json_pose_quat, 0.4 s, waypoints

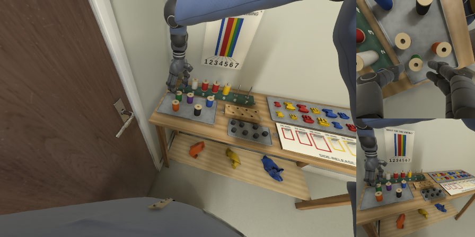R 728 190 103, -1 0 -100, -87 49 1, 54, tips 0 -39 176, 15 38 178, -15 38 178. Base. Camera 132 20 541, 63 18 -76, 28 -96 0
{"arm": {"position": [0.728, 0.190, 0.103], "rotation": [0.005, 0.504, -0.864, -0.002], "gripper": 0.054, "thumb": [0.000, -0.039, 0.176], "index": [0.015, 0.038, 0.178], "middle": [-0.015, 0.038, 0.178]}, "base": [0.000, 0.000, 0.000]}

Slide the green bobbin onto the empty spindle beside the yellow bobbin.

{"arm": {"position": [0.728, 0.190, 0.082], "rotation": [0.005, 0.505, -0.863, -0.003], "gripper": 0.045, "thumb": [0.000, -0.034, 0.176], "index": [0.015, 0.032, 0.178], "middle": [-0.015, 0.033, 0.178]}}
